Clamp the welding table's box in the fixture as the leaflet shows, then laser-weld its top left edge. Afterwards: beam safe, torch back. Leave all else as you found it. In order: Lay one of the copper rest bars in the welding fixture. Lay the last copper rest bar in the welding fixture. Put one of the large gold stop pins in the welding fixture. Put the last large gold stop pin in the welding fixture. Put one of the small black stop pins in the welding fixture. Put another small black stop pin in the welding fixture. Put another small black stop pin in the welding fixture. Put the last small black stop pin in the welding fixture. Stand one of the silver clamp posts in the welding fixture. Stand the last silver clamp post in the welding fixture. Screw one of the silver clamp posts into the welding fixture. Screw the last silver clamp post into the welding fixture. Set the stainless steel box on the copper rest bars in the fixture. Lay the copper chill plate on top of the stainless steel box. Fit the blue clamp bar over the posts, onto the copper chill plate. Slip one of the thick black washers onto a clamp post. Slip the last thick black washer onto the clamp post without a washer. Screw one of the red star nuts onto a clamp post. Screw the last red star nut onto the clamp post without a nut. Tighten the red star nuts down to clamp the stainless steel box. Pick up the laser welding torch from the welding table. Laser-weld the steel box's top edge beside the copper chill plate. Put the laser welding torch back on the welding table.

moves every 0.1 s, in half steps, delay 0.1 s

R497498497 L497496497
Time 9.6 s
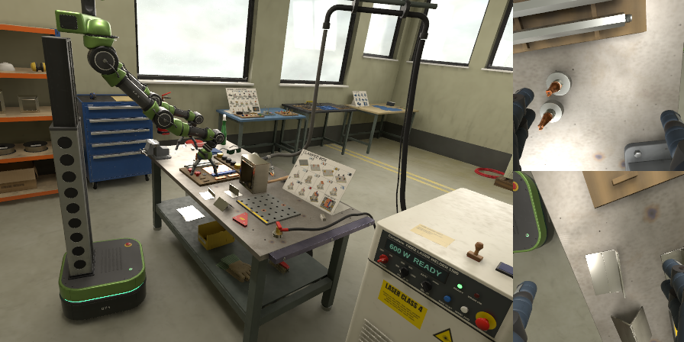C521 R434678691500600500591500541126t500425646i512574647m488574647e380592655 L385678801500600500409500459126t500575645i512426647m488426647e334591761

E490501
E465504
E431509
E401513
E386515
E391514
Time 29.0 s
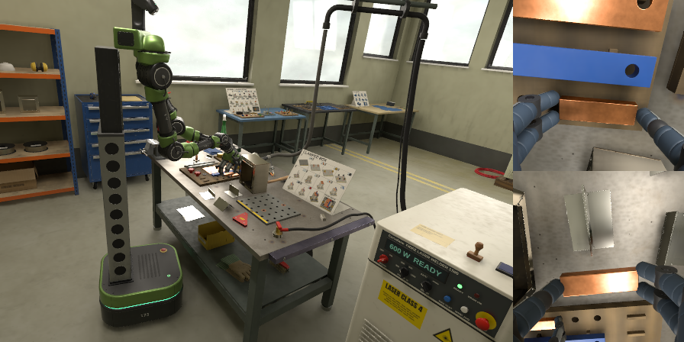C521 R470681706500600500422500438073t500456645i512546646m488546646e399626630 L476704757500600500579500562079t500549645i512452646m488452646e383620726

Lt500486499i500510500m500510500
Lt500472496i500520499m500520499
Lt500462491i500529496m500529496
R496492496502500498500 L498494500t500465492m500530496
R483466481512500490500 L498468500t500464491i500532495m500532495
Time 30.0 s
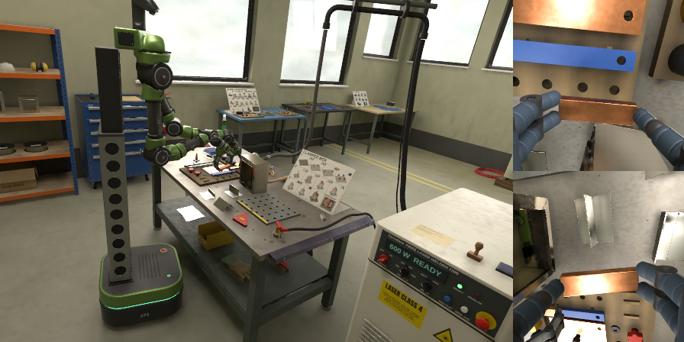C521 R462663697521594525425532442073t500456645i512546646m488546646e380629608 L477683755501600500579499561073t500544645i512454646m488454646e378622724

R467434467527500473500 L517344467
R485466485 L523346465
L528356459500500502500
L528374457498502502500
R496498498 L519414465
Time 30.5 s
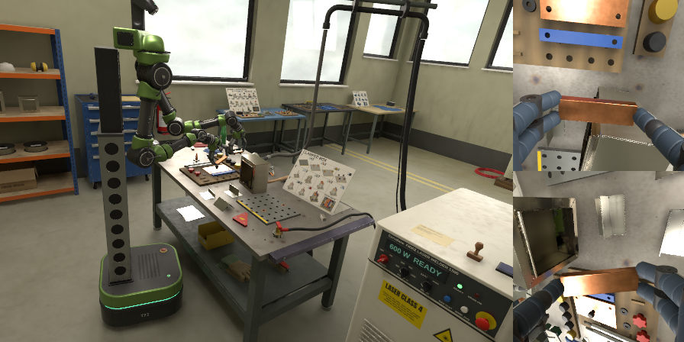C521 R458655693532588536430547447073t500456645i512546646m488546646e372627599 L481653748500600501579499561073t500544645i512454646m488454646e385619723

hold
L500484492
hold
L500496500
hold
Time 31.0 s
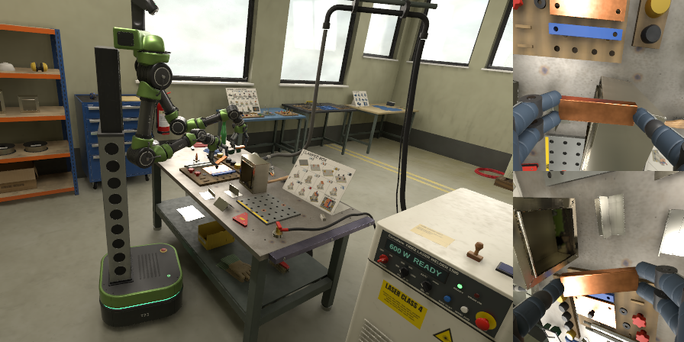C521 R458655693532588536430547447073t500456645i512546646m488546646e372627598 L483647745500600500579500561073t500544645i512454646m488454646e387618722

hold
hold
R496498500
hold
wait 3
B501494500
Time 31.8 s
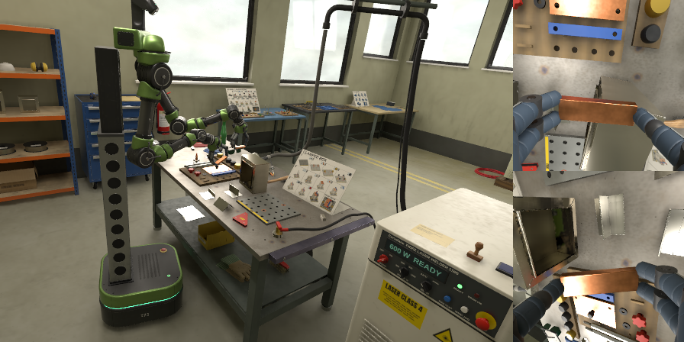C521 R458655693532588536430547447073t500456645i512546646m488546646e372627598 L483647745500600500579500561073t500544645i512454646m488454646e387618722

B504485500
B507473500
B509462500
B511451499
R502498492 B513444499
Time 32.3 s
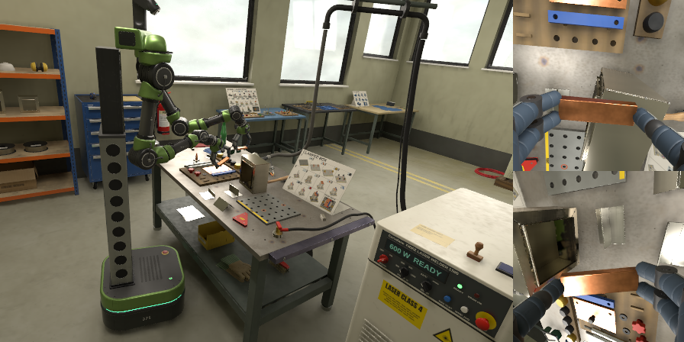C521 R465655683532588535430547447073t500456645i512546646m488546646e381627586 L490647736500600500579500561073t500544645i512454646m488454646e397618710

B514438499
B515435500
B516433500
B516433499
B515435499
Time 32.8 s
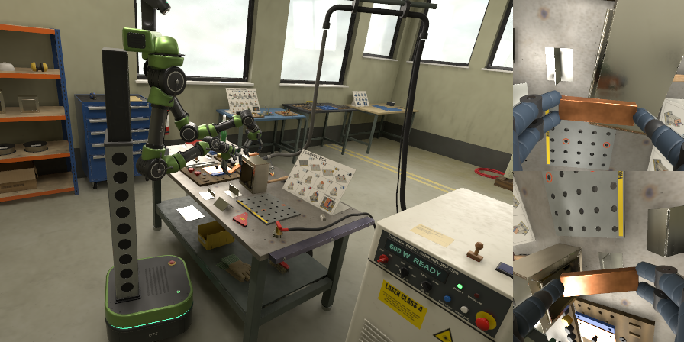C521 R485655655532588536429547447073t500456645i512546646m488546646e401627558 L510647707500600500579500561073t500544645i512454646m488454646e416618682

B514439499
B513446500
B511454500
B509464500
B506474499
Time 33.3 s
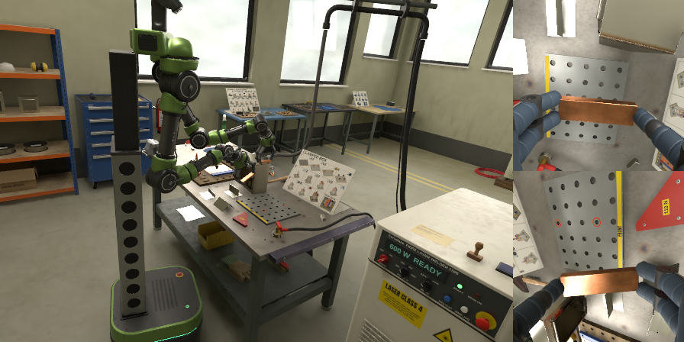C521 R502655631532588536429547447073t500456645i512546646m488546646e416627536 L527647683500600500580500561073t500544645i512454646m488454646e432618660

B503486499
hold
hold
hold
hold
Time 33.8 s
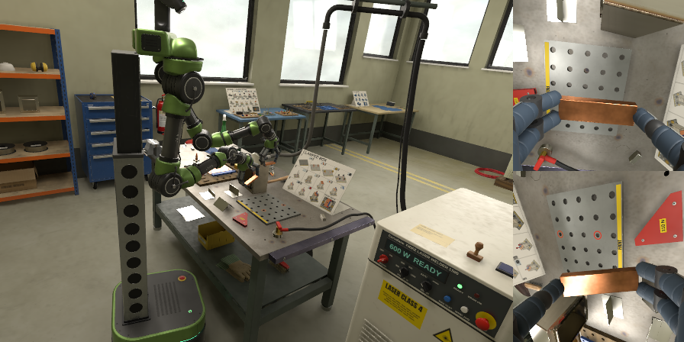C521 R504655627532588535429547447073t500456645i512546646m488546646e418627533 L529647679500600500580500560073t500544645i512454646m488454646e434618657

hold
hold
hold
hold
hold
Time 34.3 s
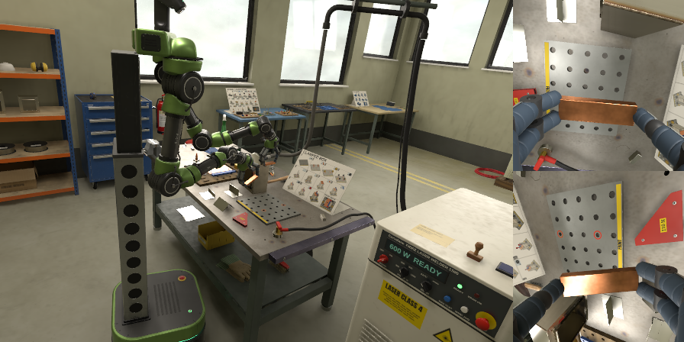C521 R505655627532588535429547447073t500456645i512546646m488546646e418627533 L530647679500600500580500560073t500544645i512454646m488454646e434618657

hold
R498506500e502510502 L498506500e502508500
R498522498e502526502 L498522498e502524500
R498542498e500542502 L498542498e502542500
R498558500e500552500 L498556500e500552500
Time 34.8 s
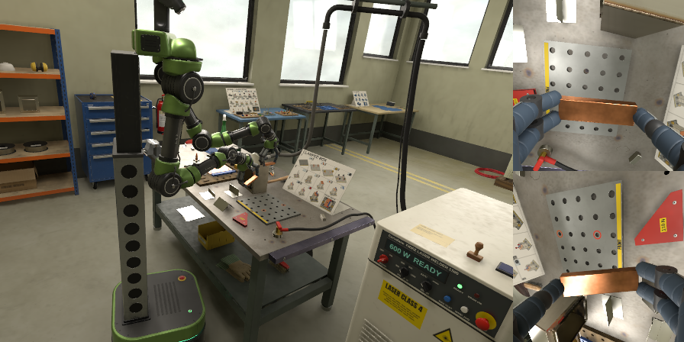C521 R504657627532588535429547447073t500456645i512546646m488546646e418630533 L530649679500600500580500560073t500544645i512454646m488454646e434621657

R498564500e500554500 L498564500e500554500
R498560500e500554500 L498560500e500554500
R498554500e500554500 L498554500e500554500
R498550500e502554502 L498548500e502552500
R498542500e502554502 L498540500e504550500
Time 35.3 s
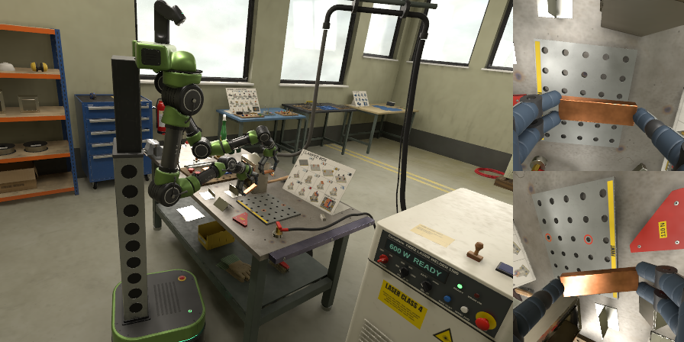C521 R504670627532588535429547447073t500456645i512546646m488546646e418641533 L530662679500600500580500560073t500544645i512454646m488454646e434632657

R498528500e502544502 L498526500e506540500
hold
hold
R496496498
R496498498
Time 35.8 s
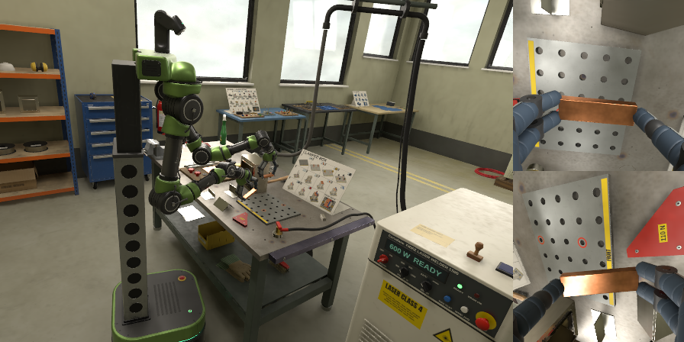C521 R505675627532588535429547447073t500456645i512546646m488546646e418647533 L530667679500600500580500560073t500544645i512454646m488454646e434638657

hold
hold
R517508535496498506500 L460508499
R538520569490496514500 L422518499
R557528606483496521500 L384530500500502500500
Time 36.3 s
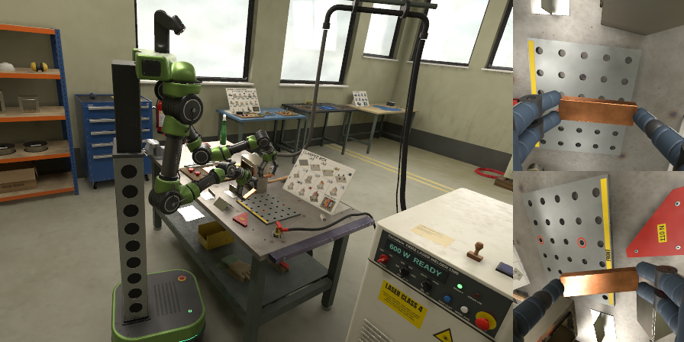C521 R506676629531589535429545447073t500456645i512546646m488546646e422648538 L527667679500600500580500560073t500544645i512454646m488454646e430640656

R562534620475496527500 L370532504
R564534628469498531500 L360532505
R562534630465502531500 L358530507
R560534632465506529500 L358530509
R558538628467508525500 L361530515500502500500
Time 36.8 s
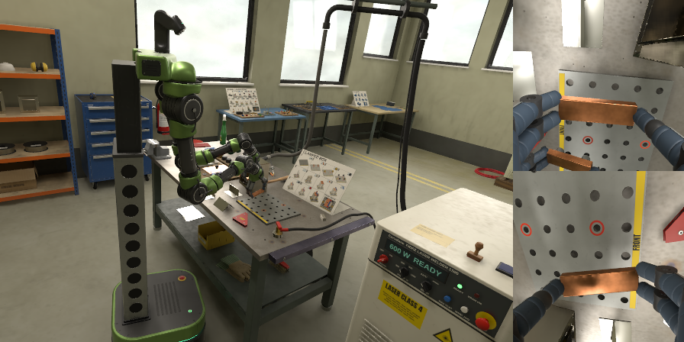C521 R519684654511598516423518439073t500456645i512546646m488546646e449644571 L500674680500600500580500560073t500544645i512454646m488454646e402648653

R552544618473506519500 L369528518
R543554601482504511500 L383524518500502502500
R526562567 L422514509
R511562532 L460506503500500502500
R502546506502500500500
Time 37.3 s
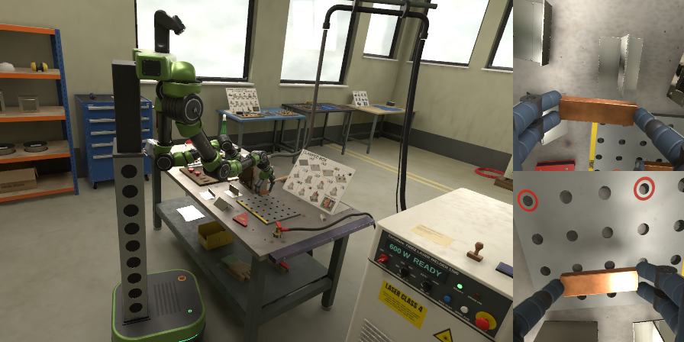C521 R528696676499600499420499441073t500456645i512546646m488546646e465629596 L476680684500600500581500559073t500544645i512454646m488454646e382649648

hold
hold
hold
hold
R500506498500500498500
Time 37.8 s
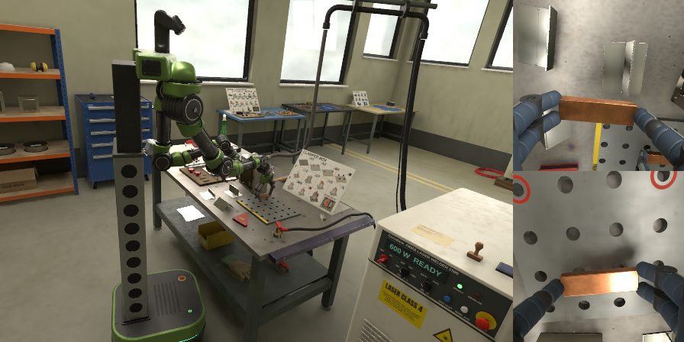C521 R528700676499600500420500441073t500456645i512546646m488546646e465628596 L476680683500600500581500559073t500544645i512454646m488454646e382649648

R500514498
R500518498
R500516500
R500516500 L498496498
R498514498
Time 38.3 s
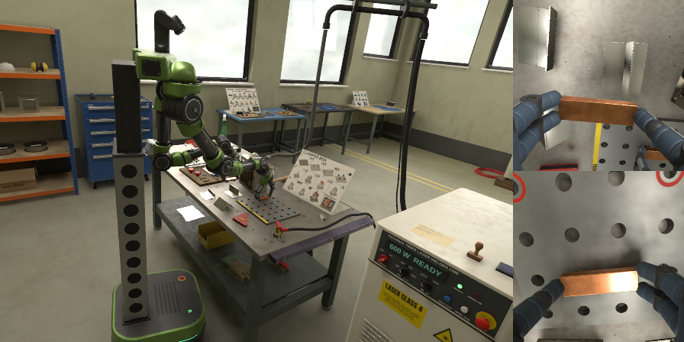C521 R528704676500600500420500441073t500456645i512546646m488546646e465627597 L476680683500600500581500559073t500544645i512454646m488454646e382649648

R498510498
hold
hold
hold
Rt500528495i500476497m500476497
Rt500510500i500492500m500492500
